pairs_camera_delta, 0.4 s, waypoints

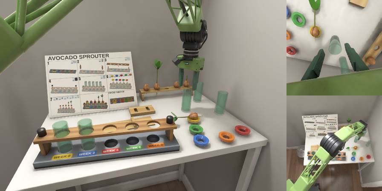R 205 -40 768, 0 92 39, -70 -28 66, 62. Base. Camera 402, -1 -92 -40

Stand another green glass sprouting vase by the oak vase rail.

position x=+6 y=-3 z=+6 rotation rx=+0.6 ry=+0.2 rz=-0.4 | base forward=+0 left=+0 turn_left=+0.0
